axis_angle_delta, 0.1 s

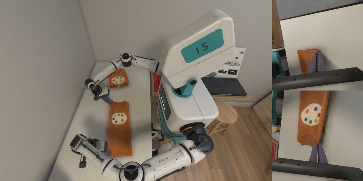R 487 -212 822, -39 0 -92, 92 0 -39, 4. L 488 170 824, -38 0 -92, 92 0 -38, 4. Base. Camera 344 383 1675, -7 -64 -77, -100 9 1

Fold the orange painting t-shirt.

right position: 1.1 0.0 -0.9; rotation: -0.14 -0.99 0.00 1.4; gripper: 0.0
left position: 1.1 0.1 -1.0; rotation: 0.18 -0.98 0.00 1.1; gripper: 0.0
base: 0.0 0.0 0.0
